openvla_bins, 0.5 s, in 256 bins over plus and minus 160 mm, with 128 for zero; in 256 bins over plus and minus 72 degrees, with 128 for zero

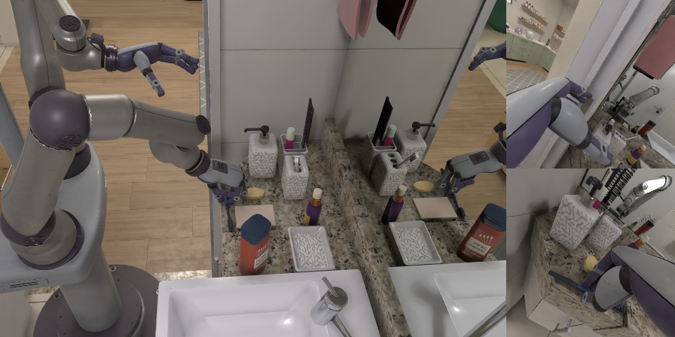R -65 74 1142, 1 69 72, 99 -8 7, 7, tips 16 33 137, 23 56 138, 5 58 137, -11 28 75. L -188 -227 1082, 78 62 -6, -56 66 -49, 106, tips 17 12 136, 28 -115 137, 5 -116 138, -18 -116 134. Camera 883, 5 -70 -71

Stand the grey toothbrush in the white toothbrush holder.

132 112 112 126 128 121 0 128 128 128 128 128 128 128 128 128 128 128 126 128 128 128 128 128 128 255 128 128 128 128 128 128 128 128 128 128 128 128
